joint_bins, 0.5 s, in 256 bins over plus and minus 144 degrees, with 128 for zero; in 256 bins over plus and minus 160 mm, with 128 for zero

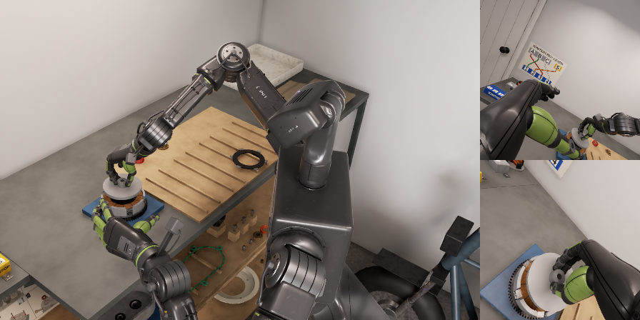R joints -53 141 44 111 67 -58 93, 527 -220 116, 1 -3 -100, 96 -26 2, 18, tips 14 29 124, 23 61 125, 5 62 126, -10 43 56, -22 42 51. L joints 23 46 -3 140 65 -50 80, 408 108 304, 16 -96 -24, -97 -10 -24, 96, tips 15 12 123, 21 -106 124, 4 -106 125, -13 -107 122, -28 -104 102. Torso joints 380. Base. Camera 135 987 1107, 4 -81 -58, -99 -11 9

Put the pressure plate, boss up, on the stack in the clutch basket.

125 129 127 128 124 129 132 9 128 128 128 128 128 128 128 128 128 128 128 128 128 128 128 128 128 128 128 128 128 128 255 128 128 128 128 128 128 128 128 128 128 128 128 128 128 128 128 128 128 128
